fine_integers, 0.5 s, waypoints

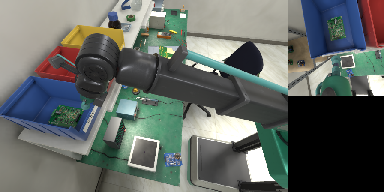R 902 180 599, 46 10 -88, 2 -99 -10, 40. Camera 693 328 927, 13 -55 -83, -98 -20 -1
90164,18019,59898,-29524,2,-7273,4000

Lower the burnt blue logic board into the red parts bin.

76431,17683,49517,-26391,-824,-13118,4000
